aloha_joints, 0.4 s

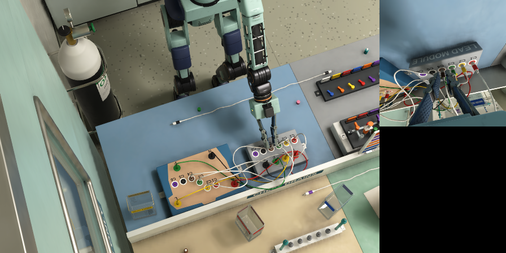R joints -10 42 -6 106 -1 -7 6, 689 40 926, 64 0 -77, -2 100 -2, 19. Torso joints 400. Base. Camera 1317 -436 2838, -38 10 -92, 31 95 -2
[-0.172, 0.736, -0.113, 1.846, -0.020, -0.128, 0.107, 0.14, 0.400, 0.000, 0.000, 0.000]

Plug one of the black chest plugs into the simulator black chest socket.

[-0.181, 0.696, -0.121, 1.871, -0.030, -0.102, 0.094, 0.14, 0.400, 0.000, 0.000, 0.000]
